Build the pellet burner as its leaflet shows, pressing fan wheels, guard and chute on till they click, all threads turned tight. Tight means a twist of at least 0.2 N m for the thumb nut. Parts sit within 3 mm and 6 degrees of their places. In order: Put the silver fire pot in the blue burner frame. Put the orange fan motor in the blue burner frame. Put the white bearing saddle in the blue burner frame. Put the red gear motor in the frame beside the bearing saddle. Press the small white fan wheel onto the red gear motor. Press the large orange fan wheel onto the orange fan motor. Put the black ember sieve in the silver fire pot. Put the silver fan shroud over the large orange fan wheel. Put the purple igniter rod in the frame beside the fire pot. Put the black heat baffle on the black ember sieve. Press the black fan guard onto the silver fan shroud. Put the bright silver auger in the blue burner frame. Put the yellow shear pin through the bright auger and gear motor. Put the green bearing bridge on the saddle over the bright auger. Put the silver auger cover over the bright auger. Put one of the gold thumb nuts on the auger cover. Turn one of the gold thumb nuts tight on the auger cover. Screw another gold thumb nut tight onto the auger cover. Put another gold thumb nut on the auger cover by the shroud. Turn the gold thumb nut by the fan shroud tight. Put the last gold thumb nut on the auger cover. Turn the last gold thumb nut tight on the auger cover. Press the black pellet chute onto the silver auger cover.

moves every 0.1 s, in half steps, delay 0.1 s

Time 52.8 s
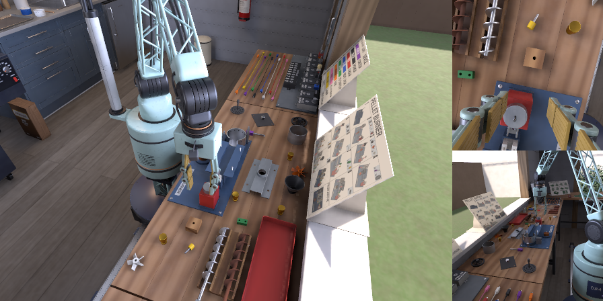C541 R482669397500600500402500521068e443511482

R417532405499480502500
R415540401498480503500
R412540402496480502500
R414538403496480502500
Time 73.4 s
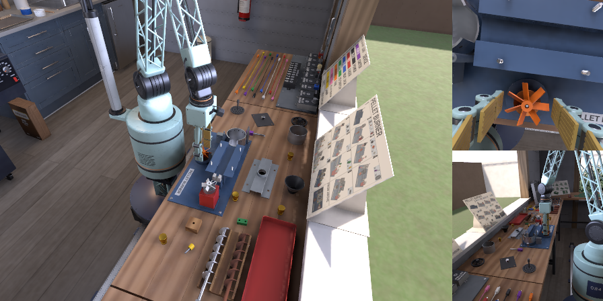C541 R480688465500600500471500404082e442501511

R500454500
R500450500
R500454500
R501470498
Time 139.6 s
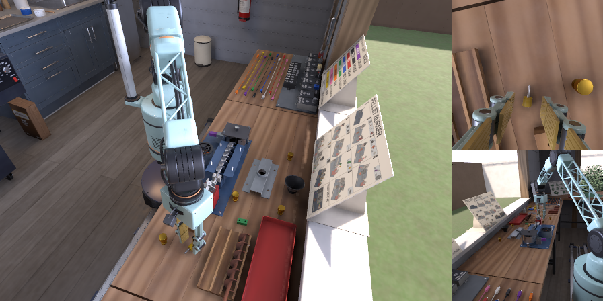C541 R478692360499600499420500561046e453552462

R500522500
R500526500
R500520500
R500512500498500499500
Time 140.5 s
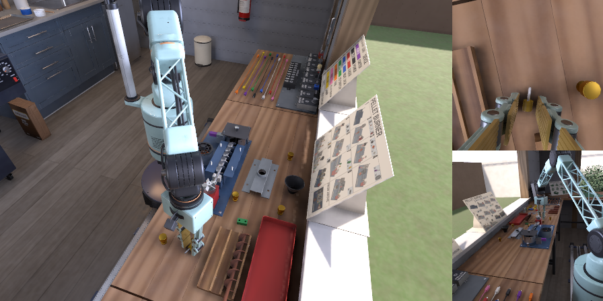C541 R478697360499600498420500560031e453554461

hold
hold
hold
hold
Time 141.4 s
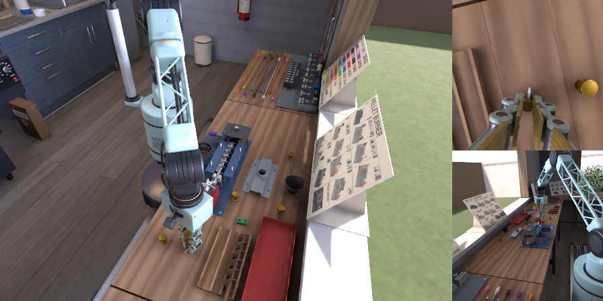C541 R478695360499600498422500562014e453553462

R503494495502542501500
R502498497502546501500
R502504497500544500500
R502506497498538499500
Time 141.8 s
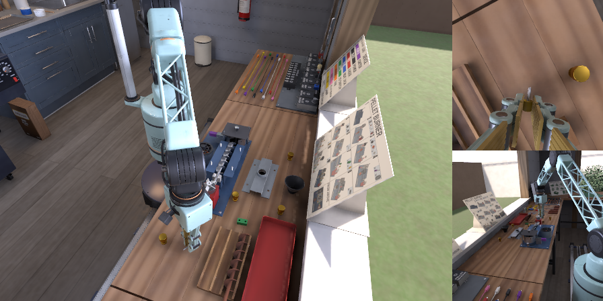C541 R478693360498600499442500582014e453553462

R502512497498526499500
R501516498500516500500
hold
R500504500500502500500
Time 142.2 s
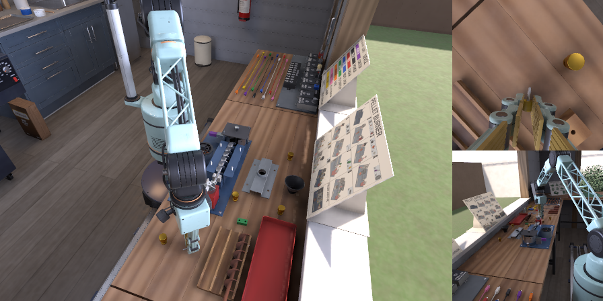C541 R479695359498600499460500592014e454554461

hold
hold
R500504500
R500508500
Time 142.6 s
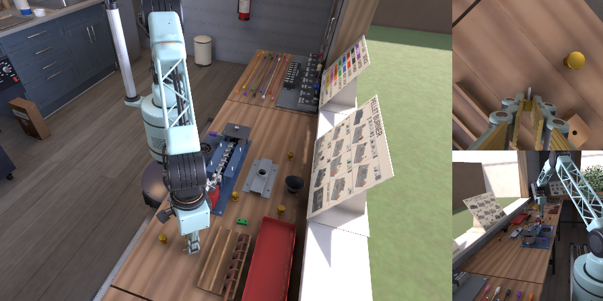C541 R479696359498600499461500592014e454555460

R500510500
R500508500
hold
hold
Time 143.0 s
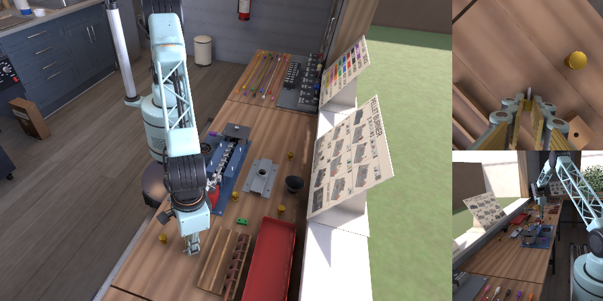C541 R479697359498600499461500592014e454555460

R500502500500500500513
hold
hold
hold
R500498500
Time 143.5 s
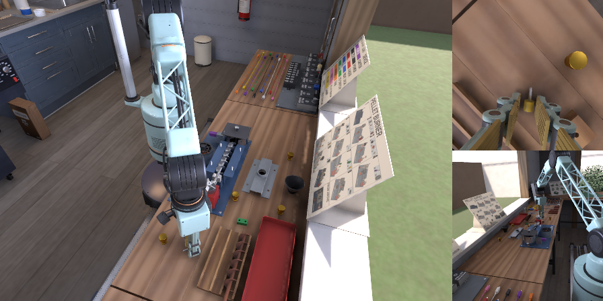C541 R479697359498600499461500592027e454555460

R500480500
R500462500500498500500
R499458502498490503500
R500468500498480506500
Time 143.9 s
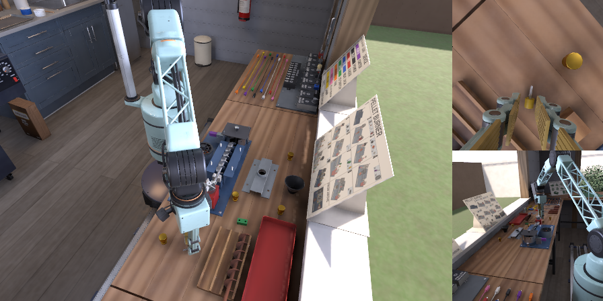C541 R479692359498600499460500592027e454554461

R503480502498462513500
R503490499498444521500
R506496502499432526500
R502496501501424530500
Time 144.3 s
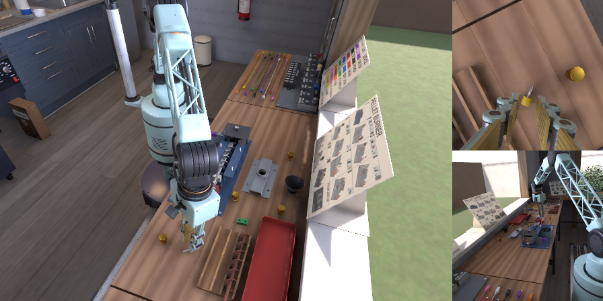C541 R479689359489599495434496575027e457551464

R503494502505420532500
R502496501506422533500
R503496502510422536500
R503496502513424538500
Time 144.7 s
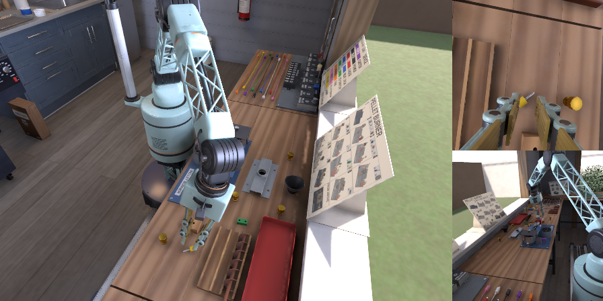C541 R479688359473596489407477527027e464551467

R504498501517426538500
R503498499519428540500
R503498502522428542500
R503496502526430544500
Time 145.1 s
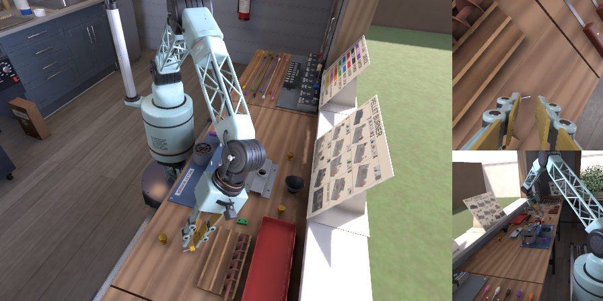C541 R480687360457588482416453472027e473553468

R504498501530432545500
R502498501532436546500
R503500502534438547500
R503500502536440546500
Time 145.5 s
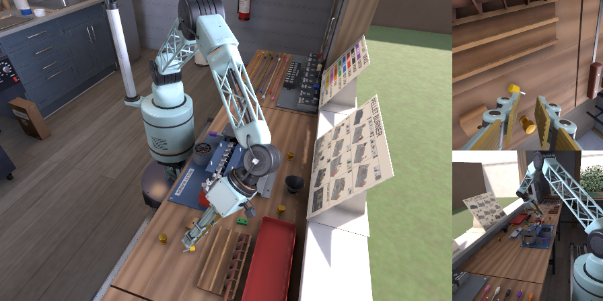C541 R480686360442578476457446428027e481557469

R504504501540442549500
R502506501541446550500
R504508501541450550500
R502508501539456546500
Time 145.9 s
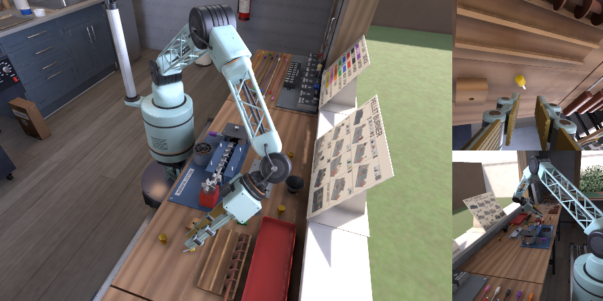C541 R481687360430565471508466406027e489563468

R503512499535466538500
R502514501529474532500
R502520501519482522500
R500520500510490514500
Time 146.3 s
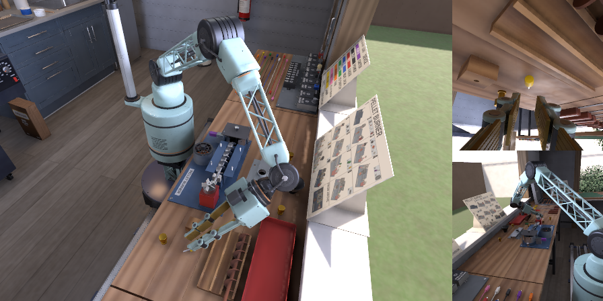C541 R482689360422554468536495407027e496571467

R500516500506496506500
hold
hold
hold
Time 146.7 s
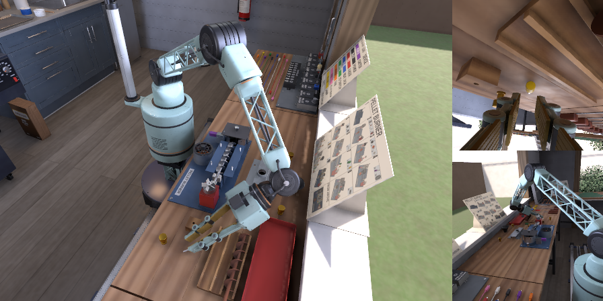C541 R482692360421552467539500408027e498574466

R500510500
R501520498499502502500
R499526497
R501524498
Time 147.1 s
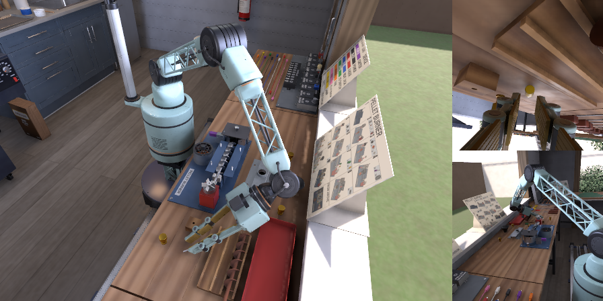C541 R482694360421551468538500407027e499576465

R500512500
hold
hold
R500500500
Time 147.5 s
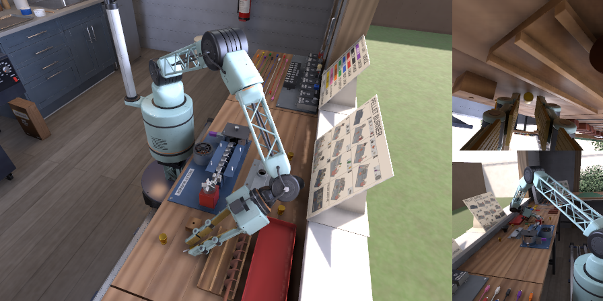C541 R482697360420551468538500407027e499578464

R500500500500500500473
hold
hold
hold
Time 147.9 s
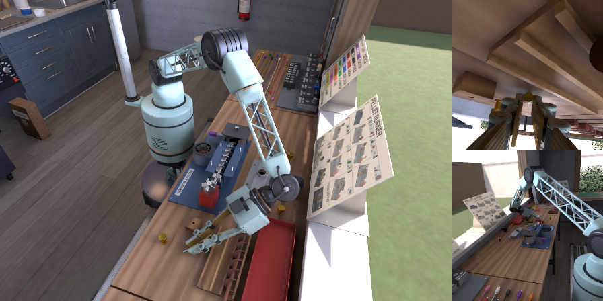C541 R482697360420551468538500407015e499578464

hold
hold
R499498502
R501484503498502496500
R501468506494504494500
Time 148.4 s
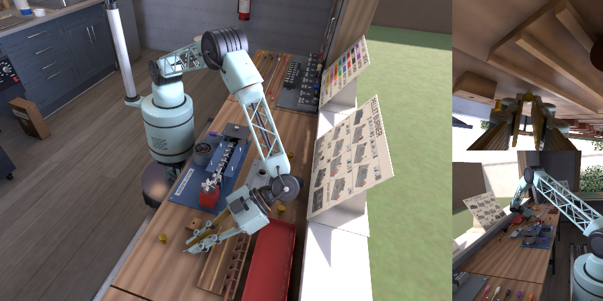C541 R482696360420551467538500407014e499578464

R503458517487508487500
R504458529477514480500
R507452546464522468500
R511448558456530458500
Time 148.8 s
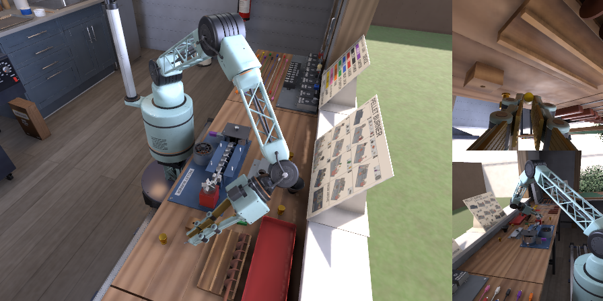C541 R482688364424555465530483406014e497569469

R513444567452536450500
R513442569452542446500
R512440571456546444500
R512438571457546442500
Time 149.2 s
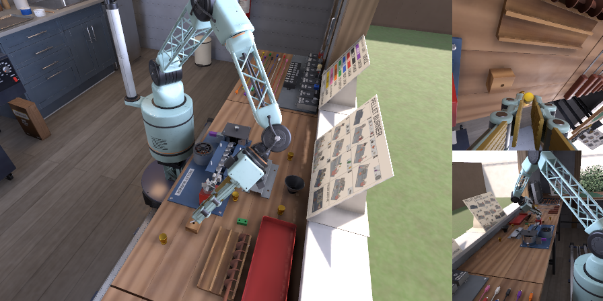C541 R485676378435565460495443418014e490547484

R512444571460548441500
R513448569462550443500
R513458569464550442500
R512468571467552442500
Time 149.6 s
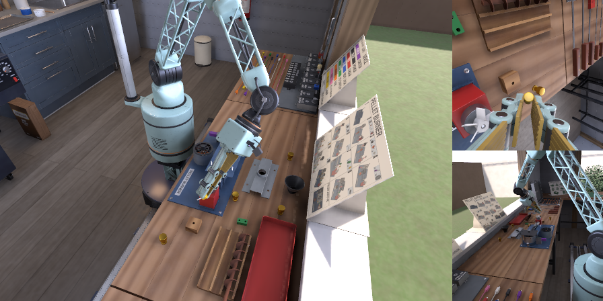C541 R488665393450575456446433449014e479527502

R513478569471552439500
R513486567474550442500
R512492564479550445500
R511498558483546447500
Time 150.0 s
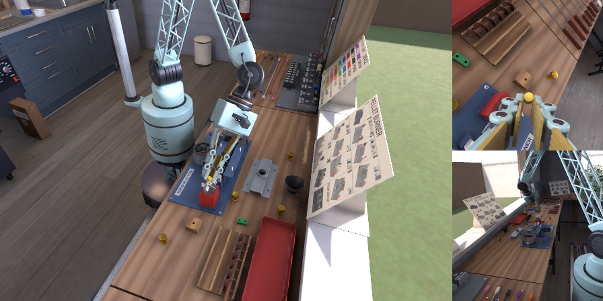C541 R491661407466581451411456490014e469515518

R510502550486540452500
R507506543491534460500
R506518533494528469500
R505534525497522476500
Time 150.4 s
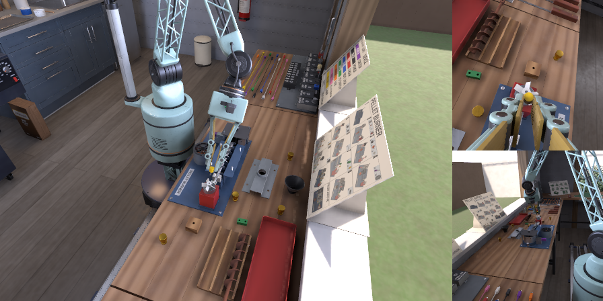C541 R493661418479584449403487520014e462508528

R505550518498516482500
R503556514499510487500
R502552508498506492500
R499538504
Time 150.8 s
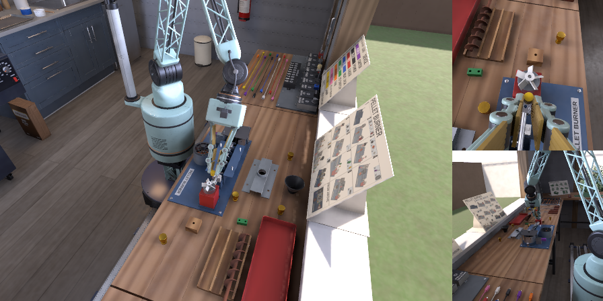C541 R494672421483585450405499530014e463509526

R501520503
hold
hold
hold
